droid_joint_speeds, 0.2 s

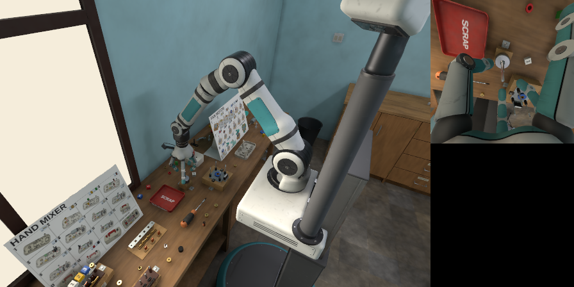R joints 1 36 109 0 35 126, 562 -5 140, 0 0 -100, -60 -80 0, 60, tips 0 -38 146, 113 -36 129, 22 31 146, -23 31 146, -112 -37 129. Torso joints 742. Base. Camera -15 674 958, 40 -69 -60, -86 -51 2

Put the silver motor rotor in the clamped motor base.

[0.00, 0.31, -0.06, 0.00, -0.25, 0.00, 0.62, 0.000, 0.000, 0.000, 0.000, 0.000, 0.000, 0.000, 0.000, 0.000, 0.000, 0.000, 0.000, 0.000, 0.000, 0.000, 0.000, 0.000, 0.000, 0.00]
